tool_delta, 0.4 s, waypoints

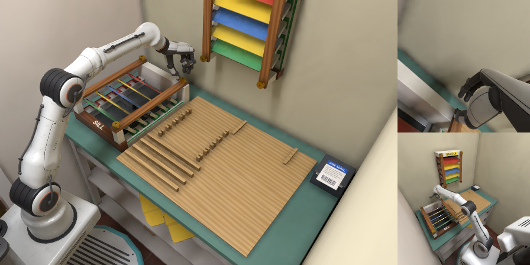R -59 880 1232, 22 97 -6, 63 -10 77, 35, tips 23 36 178, 34 92 178, 9 92 177, -14 57 94, -31 56 85. Base. Camera 1034, 1 72 70, 100 -2 0

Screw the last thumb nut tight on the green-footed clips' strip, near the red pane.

R477520506499501499492t498508498i499500500m500501501r500500500l501500500 B500500500
